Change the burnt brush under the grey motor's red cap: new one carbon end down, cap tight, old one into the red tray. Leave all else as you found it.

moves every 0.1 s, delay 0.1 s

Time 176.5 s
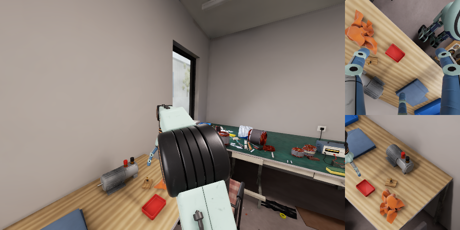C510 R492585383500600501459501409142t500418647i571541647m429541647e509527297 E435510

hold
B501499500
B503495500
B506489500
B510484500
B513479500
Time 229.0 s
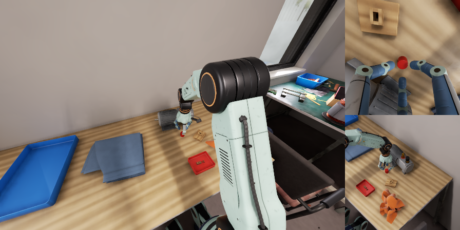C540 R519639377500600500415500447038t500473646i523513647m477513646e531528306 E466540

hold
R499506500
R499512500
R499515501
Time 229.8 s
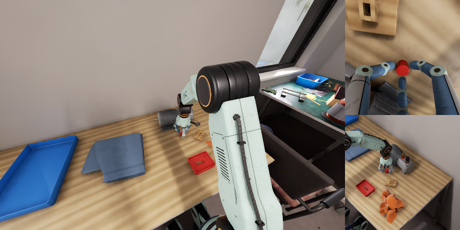C540 R518646377500600500415500447038t500473646i523513647m477513646e530530310 E466540

Ri496498500m504498500
Rt500504500i496498500m504498500
Ri496498500m504498500
Rt500504500i496498500m504498500
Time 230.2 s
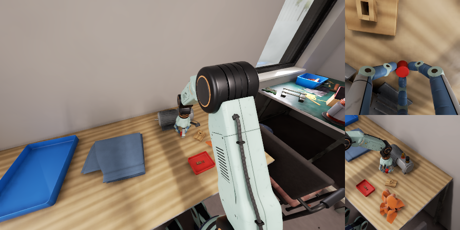C540 R518647377500600500415500447027t500478646i519511647m482511646e530531310 E466540

Rt500501501i499500500m504497500
Rt500503499i495497498m504497498
R500501500t500508496i488493494m511493494
Rt500513493i483490490m516491490
Rt500512494m515492491
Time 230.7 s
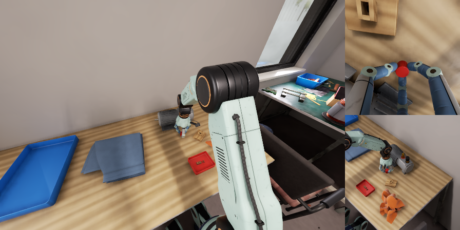C540 R518647377500600500415500447023t500480646i517510647m484509647e530531310 E466540

hold
Ri484491491m515491492
Rt500512495
Ri483491491
R500499500t500513494i483490490m516491491
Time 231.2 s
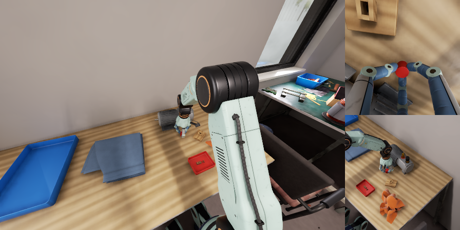C540 R518647377500600500415500447022t500480646i516509646m484509646e530531310 E466540

R500494500m517491491
R500487500500499500500i482490490m517491490
R500478501500496500500
R500471502500492500500
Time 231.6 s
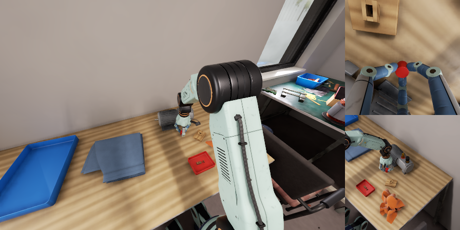C540 R518643377500600500416500446022t500480646i516509646m484509646e530530309 E466540

R500465505500487500500
R500459510500482500500
R499455521500476500500
R499455530500472500500
